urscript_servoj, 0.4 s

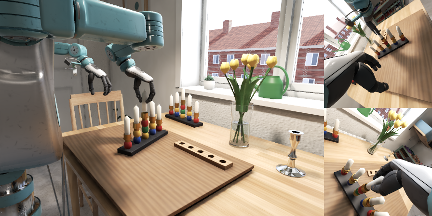R joints 96 -3 -98 84 63 -109 135, 486 11 213, 0 0 -100, 65 -76 0, 13, tips 15 33 124, 23 61 125, 6 61 125. L joints 87 84 -89 128 88 -46 -8, 399 276 220, 0 0 -100, -64 77 0, 52, tips 15 -13 124, 24 -80 126, 6 -81 125. Torso joints 303. Base. Camera 19 -706 374, 60 77 -23, 79 -62 0
servoj([1.6672, -0.0597, -1.7119, 1.4635, 1.1032, -1.8981, 2.3493]) # right
rq_move(220) # right
set_thumb([0.015, 0.033, 0.124]) # right
set_index([0.023, 0.061, 0.125]) # right
set_middle([0.006, 0.061, 0.125]) # right
servoj([1.5186, 1.4656, -1.5579, 2.2299, 1.5390, -0.8074, -0.1418]) # left
rq_move(117) # left
set_thumb([0.015, -0.013, 0.124]) # left
set_index([0.024, -0.080, 0.126]) # left
set_middle([0.006, -0.081, 0.125]) # left
set_torso([0.303])
set_base([0.000, 0.000, 0.0000])

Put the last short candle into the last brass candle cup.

rq_move(255) # right
set_thumb([0.015, 0.042, 0.121]) # right
set_index([0.023, 0.056, 0.123]) # right
set_middle([0.006, 0.056, 0.123]) # right
servoj([1.5078, 1.4699, -1.5635, 2.2194, 1.5391, -0.7987, -0.1598]) # left
set_index([0.024, -0.080, 0.125]) # left
set_middle([0.006, -0.080, 0.125]) # left
